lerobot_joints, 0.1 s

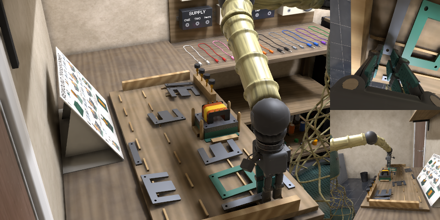R joints 100 -3 63 68 116 70 79, 786 238 50, -8 2 -100, -28 -96 0, 19. Torso joints 621. Camera 1353 738 728, -41 -76 -51, -86 50 -5
{"j1.pos": 100.0, "j2.pos": -3.0, "j3.pos": 62.8, "j4.pos": 68.3, "j5.pos": 115.9, "j6.pos": 69.8, "j7.pos": 79.5, "grip.pos": 17, "t1.pos": 621.4}

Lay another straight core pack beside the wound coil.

{"j1.pos": 101.9, "j2.pos": -1.6, "j3.pos": 63.3, "j4.pos": 70.8, "j5.pos": 116.2, "j6.pos": 70.3, "j7.pos": 80.1, "grip.pos": 8, "t1.pos": 621.6}
